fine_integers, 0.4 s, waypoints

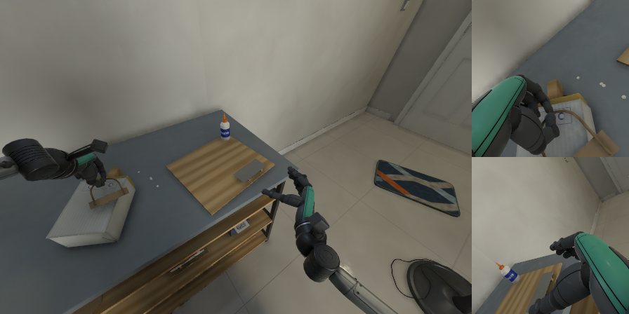R 490 -130 120, 77 61 -16, 63 -77 11, 96, tips 15 -9 124, 21 102 125, 4 102 125, -12 103 122, -28 102 104. L 507 401 102, 4 -7 -100, -90 -44 0, 0, tips 18 -39 106, 19 -54 108, 7 -44 65, -10 -42 57, -21 -41 52. Base. Head 0 34. Camera 154 -1 527, 74 0 -68, 0 -100 0
49031,-12972,11970,-19930,-8223,-17615,9590,1495,-888,12391,2087,10210,12544,401,10194,12531,-1218,10256,12211,-2796,10195,10358,50667,40112,10220,26307,-16384,1104,0,1813,-3949,10636,1921,-5389,10770,659,-4444,6468,-1013,-4220,5712,-2147,-4106,5214,0,0,0,-22,5929

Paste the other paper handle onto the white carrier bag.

49111,-12897,11936,-19945,-8226,-17603,9597,1514,-815,12458,2080,10198,12479,409,10175,12507,-1214,10275,12207,-2794,10221,10392,50742,40183,10139,26296,-16377,1108,0,1868,-4265,10502,1982,-5021,10559,657,-4452,6470,-1024,-4242,5679,-2108,-4106,5214,-3075,8041,-1320,-24,5929
